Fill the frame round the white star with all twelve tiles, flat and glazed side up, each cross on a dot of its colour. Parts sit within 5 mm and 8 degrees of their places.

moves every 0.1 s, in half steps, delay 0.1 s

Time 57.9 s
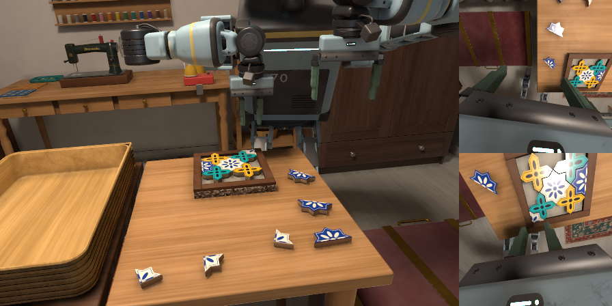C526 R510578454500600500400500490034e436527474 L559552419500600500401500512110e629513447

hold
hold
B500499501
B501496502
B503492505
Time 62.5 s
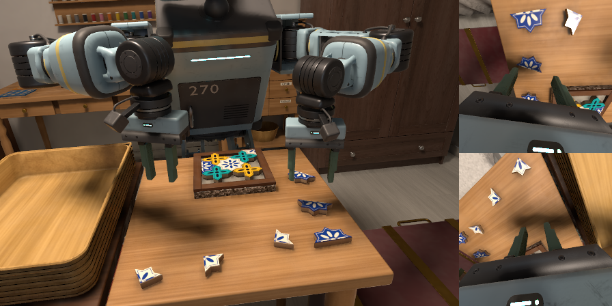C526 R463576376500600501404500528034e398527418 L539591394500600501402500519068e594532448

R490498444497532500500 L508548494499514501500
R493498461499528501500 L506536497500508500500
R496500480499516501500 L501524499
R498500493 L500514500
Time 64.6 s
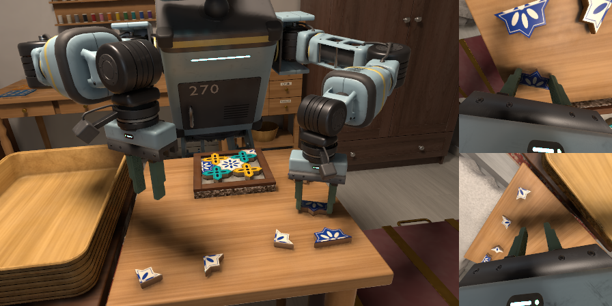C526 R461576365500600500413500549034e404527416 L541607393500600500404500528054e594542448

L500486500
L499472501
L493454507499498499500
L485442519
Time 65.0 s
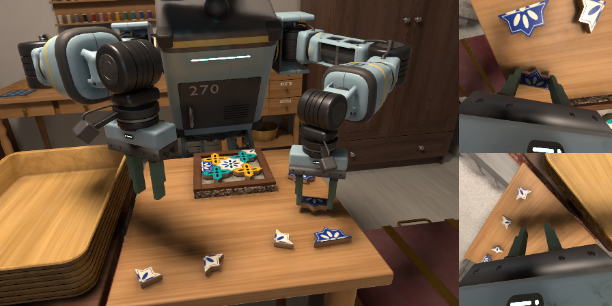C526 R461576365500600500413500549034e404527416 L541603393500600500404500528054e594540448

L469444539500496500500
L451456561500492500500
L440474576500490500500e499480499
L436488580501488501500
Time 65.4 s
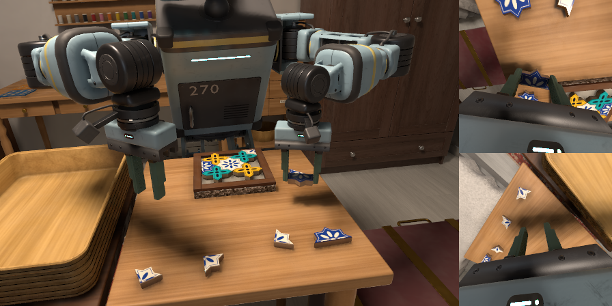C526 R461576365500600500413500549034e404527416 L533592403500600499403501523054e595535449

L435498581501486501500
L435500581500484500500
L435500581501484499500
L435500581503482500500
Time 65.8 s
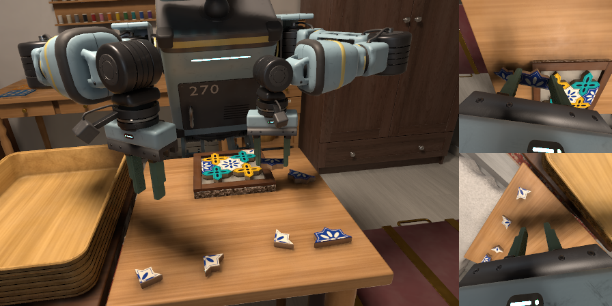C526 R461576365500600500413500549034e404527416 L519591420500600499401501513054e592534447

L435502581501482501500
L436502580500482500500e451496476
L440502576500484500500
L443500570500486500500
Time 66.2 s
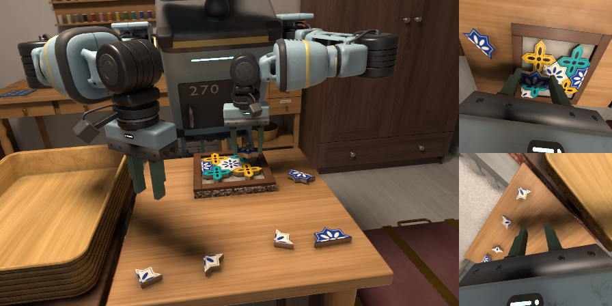C526 R461576365500600500413500549034e404527416 L505592438501600499400501500054e583534442

L451502561500488500500
L459504550500488500500
L472508536501492501500
L481510523501496501500
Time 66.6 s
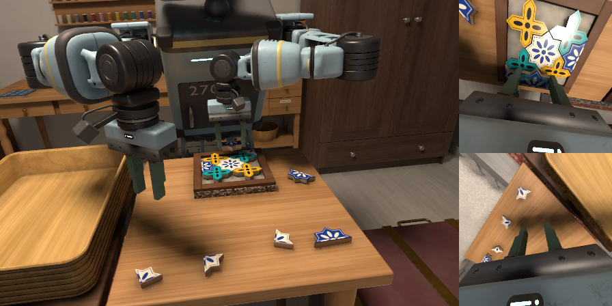C526 R461576365500600500413500549034e404527416 L495592450501600499400501491054e571534438

L492512512
L497512503
L500510500
L500508500
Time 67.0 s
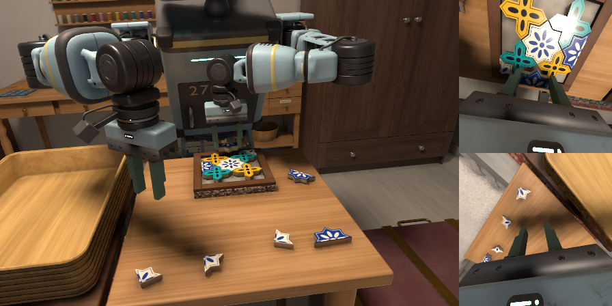C526 R461576365500600500413500549034e404527416 L493595452500600500401500490054e568536437

hold
L500502500
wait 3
L501502499500498500500
L501506499500496500500
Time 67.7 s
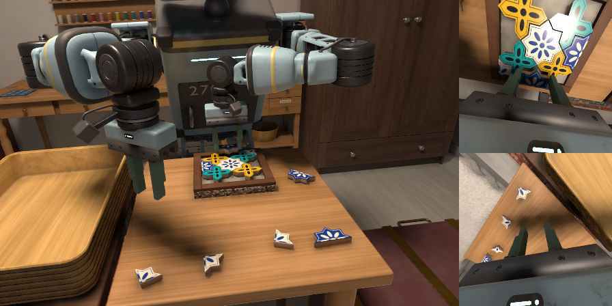C526 R461576365500600500413500549034e404527416 L493596452500600500400500490054e568537437

L500510500
L499510499
L499510499
L500510500
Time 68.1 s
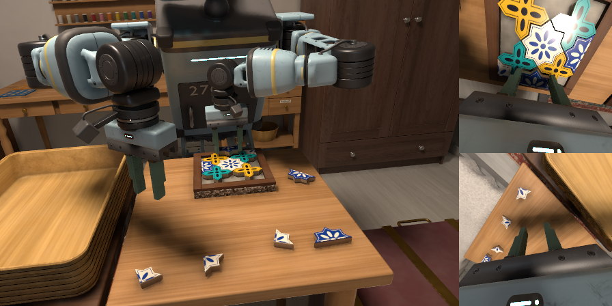C526 R461576365500600500413500549034e404527416 L493598452500600500401500488054e568538437

L501510501
L500510500
L500508500
hold
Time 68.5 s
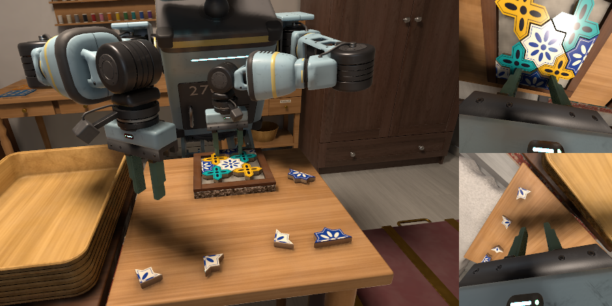C526 R461576365500600500413500549034e404527416 L493600452500600500401500488054e568539437

hold
hold
L500500500500500500510
L500500500500500500508
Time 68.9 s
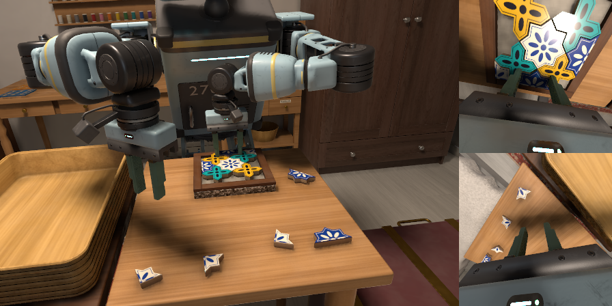C526 R461576365500600500413500549034e404527416 L493600452500600500401500488055e568540437

hold
hold
L501494499500498500500
L504480498500496500500
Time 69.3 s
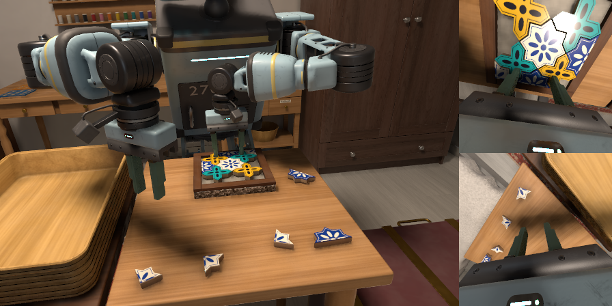C526 R461576365500600500413500549034e404527416 L493600452500600500401500488062e568540437

L518474489500488500489
L542476479500478500500
L564484467500472500500e572480523
L579492459500468500500
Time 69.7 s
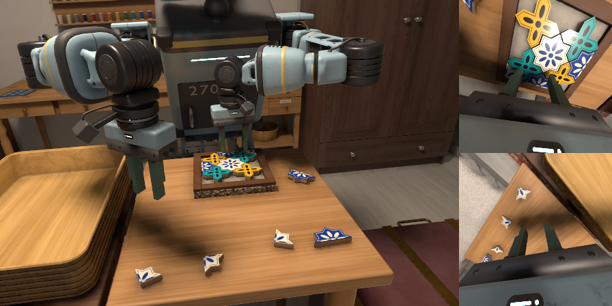C526 R461576365500600500413500549034e404527416 L500595449500600500403500477051e574537438

L586500455500464500500
L592504452500462500500
L590510453499462499500
L589516454499462499500
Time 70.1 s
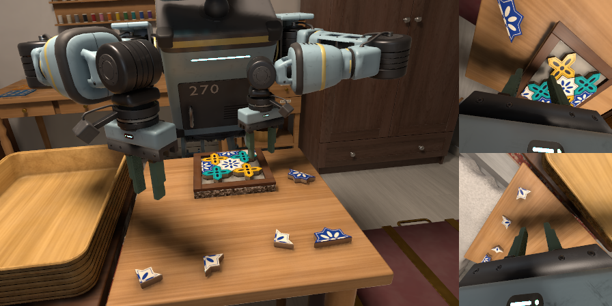C526 R461576365500600500413500549034e404527416 L519595439500600500412500452051e593536447

L579520459500464500500
L567522464500466500500
L554520471501468499500
L540516480501472499500
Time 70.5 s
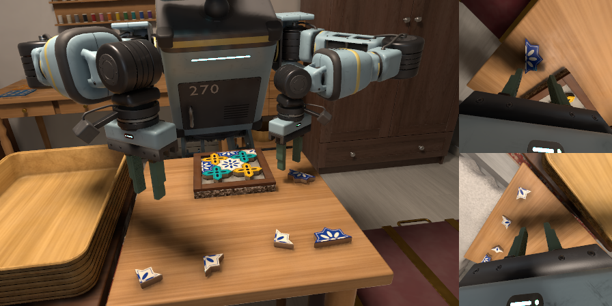C526 R461576365500600500413500549034e404527416 L535600430500600500429500430051e606538457

L525514488499480499500
L511514494499490499500
L501512499
hold
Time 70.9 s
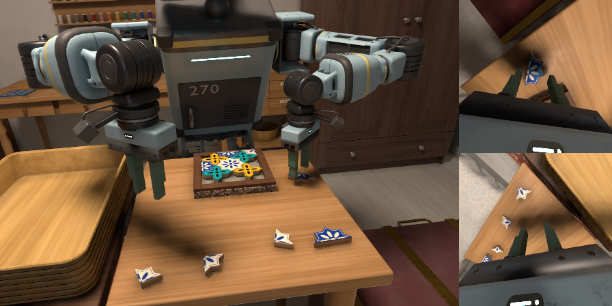C526 R461576365500600500413500549034e404527416 L540603428501600500438500422051e609540460

L499502499
hold
hold
hold
L500508500e499498499
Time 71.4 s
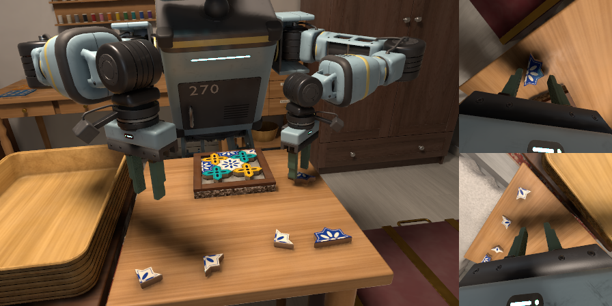C526 R461576365500600500413500549034e404527416 L539603428501600500438500422051e608540460

L500514500500502500500
L500516500
L500514500
hold
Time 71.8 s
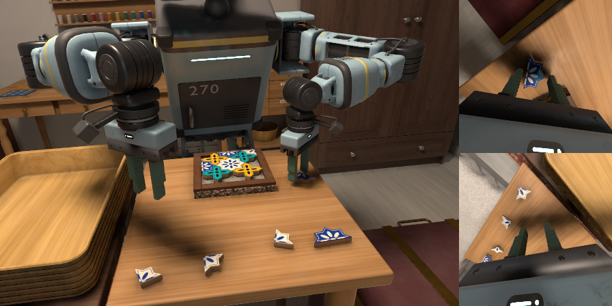C526 R461576365500600500413500549034e404527416 L539606428501600500437501422051e608540460

L500504500
L500502500500500500475
hold
hold
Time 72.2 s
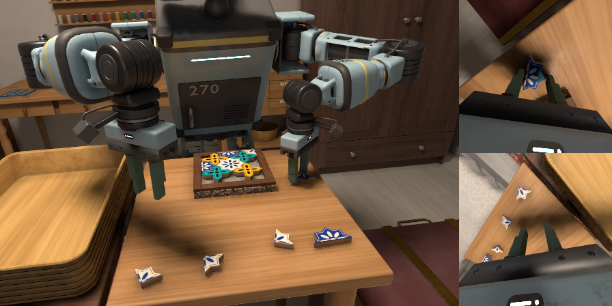C526 R461576365500600500413500549034e404527416 L539607428501600500437501422038e608541460

hold
L500496500
L500486500499500501500
L500474500
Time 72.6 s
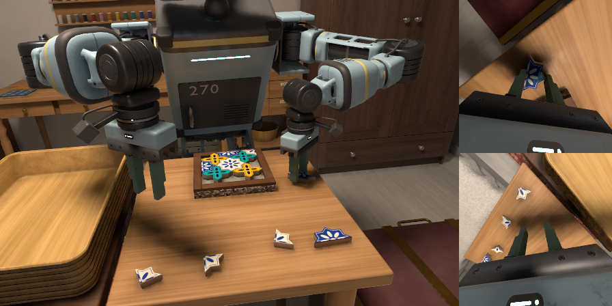C526 R461576365500600500413500549034e404527416 L539606428501600500437500422037e608541460

L494458503501508501500
L485446505501516501500
L468446511500526500500
L453456519500534500500
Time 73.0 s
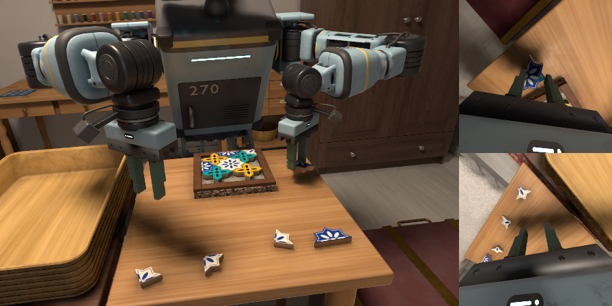C526 R461576365500600500413500549034e404527416 L537597429499600500431500428037e608537460

L441472525500538500500e463480466
L433486528500538500500e450484459
L432496529500538500500
L433500528500538500500
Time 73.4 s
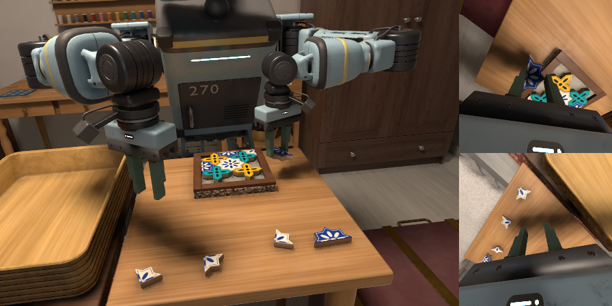C526 R461576365500600500413500549034e404527416 L524592434500600500413500450037e600533452

L440504523501538501500
L448506520501538501500
L464508515500538500500
L476510511500534500500
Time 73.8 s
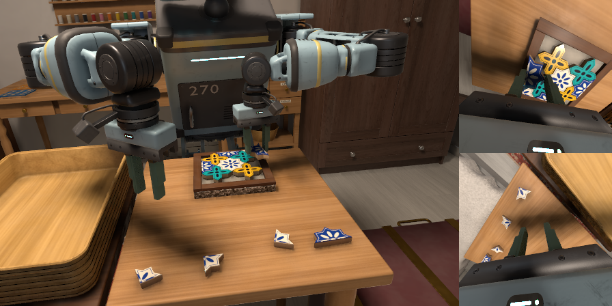C526 R461576365500600500413500549034e404527416 L512592439500600500403500476037e590534445

L489512506501522501500
L497512500
L500510500
L500506500
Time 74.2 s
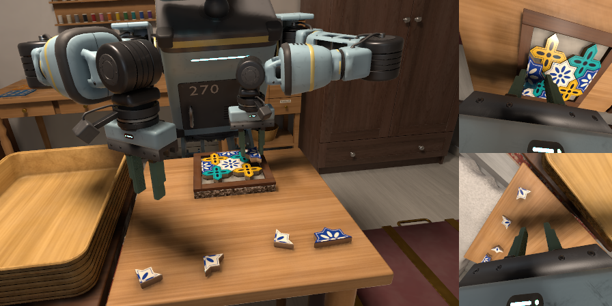C526 R461576365500600500413500549034e404527416 L510595440499600501401499490037e587536444

L500504500
hold
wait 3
L501502501
L503506500
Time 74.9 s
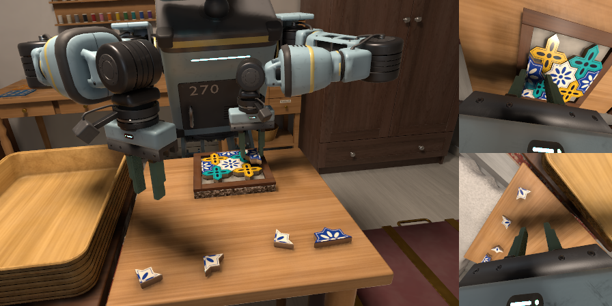C526 R461576365500600500413500549034e404527416 L510596440499600501401499489037e587536444

L503510500
L503510500
L501510499
L500510500
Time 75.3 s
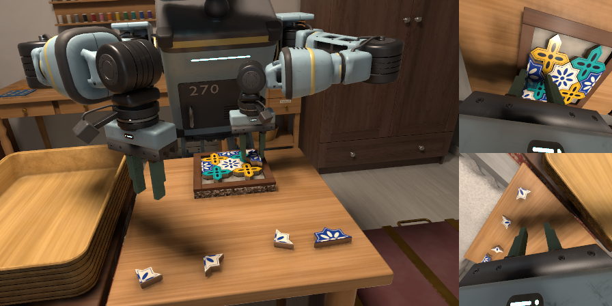C526 R461576365500600500413500549034e404527416 L510598440499600501401499489037e587537444

L500510500
L500510500
L500508500
hold
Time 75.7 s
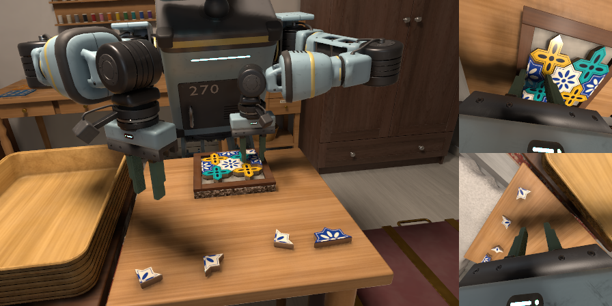C526 R461576365500600500413500549034e404527416 L510600440499600501401500489037e587539444

hold
hold
L500500500499500499510
L500500500499500499508
